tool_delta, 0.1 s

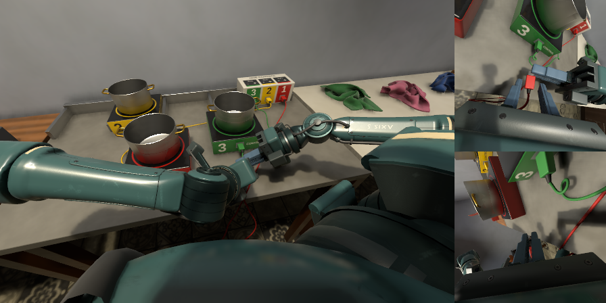R 40 364 306, -85 53 -8, 52 85 5, 7. L 31 353 260, 30 68 67, 84 -52 16, 34. Base. Head -31 46. Camera 442, 0 72 70, 100 0 0

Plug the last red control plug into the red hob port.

R500500500500500500493 L500500512500500498466 E501500
